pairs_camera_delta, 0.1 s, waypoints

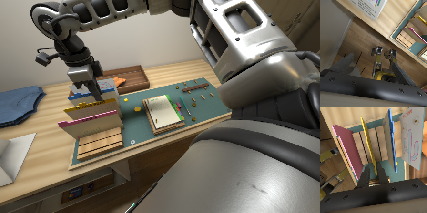R -222 -41 384, 0 68 74, -34 -69 64, 22. L -357 80 14, 0 67 74, 75 -49 44, 110. Base. Head -41 48. Camera 428, 0 -68 -74

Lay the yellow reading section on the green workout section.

R: position x=+0 y=+18 z=+20 rotation rx=-0.1 ry=+0.0 rz=+0.3 | L: position x=+0 y=+0 z=+0 | base forward=+0 left=+0 turn_left=+0.0 | head pan=+0.3 tilt=-0.2
